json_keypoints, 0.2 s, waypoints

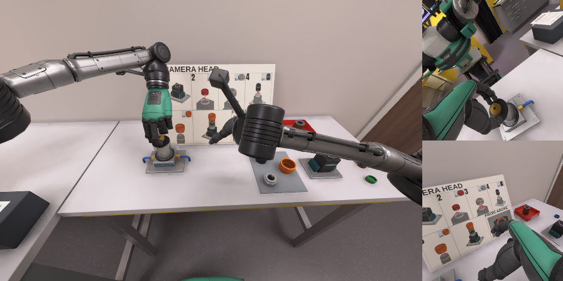R 479 -51 157, 44 46 -77, 71 -70 -1, 84, tips 15 -3 124, 24 96 125, 7 96 125, -10 40 66, -21 39 59. L 503 148 127, 0 0 -100, 100 0 0, 31, tips 14 -23 125, 24 -70 126, 6 -69 125, -10 -41 60, -22 -40 55. Base. Head -2 34. Camera 153 -2 429, 73 -2 -68, -3 -100 0
{"right": {"points": [425.4, -106.1, 249.2, 441.6, -14.6, 157.2, 515.9, -87.5, 156.6], "thumb": [14.6, -2.9, 124.4], "index": [24.0, 96.3, 125.3], "middle": [6.5, 96.3, 125.1], "ring": [-9.9, 40.2, 65.9], "little": [-21.5, 38.8, 59.3]}, "left": {"points": [502.9, 148.7, 246.6, 528.7, 148.4, 126.7, 477.3, 148.5, 126.6], "thumb": [14.4, -23.3, 124.6], "index": [24.2, -69.9, 125.9], "middle": [5.9, -69.3, 125.4], "ring": [-9.7, -41.4, 60.1], "little": [-21.6, -39.7, 54.6]}, "base": [0.0, 0.0, 0.000], "head": [-0.027, 0.600]}

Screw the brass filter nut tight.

{"right": {"points": [425.3, -106.0, 249.3, 441.4, -14.4, 157.3, 515.9, -87.4, 156.7], "thumb": [14.6, -2.8, 124.4], "index": [24.0, 96.5, 125.3], "middle": [6.5, 96.5, 125.1], "ring": [-9.9, 40.3, 65.8], "little": [-21.0, 39.0, 59.4]}, "left": {"points": [502.1, 148.8, 246.3, 527.6, 152.5, 126.4, 476.8, 144.5, 126.3], "thumb": [14.5, -23.2, 124.6], "index": [24.1, -70.2, 125.9], "middle": [5.8, -68.7, 125.3], "ring": [-9.7, -40.4, 65.1], "little": [-20.8, -39.2, 58.5]}}
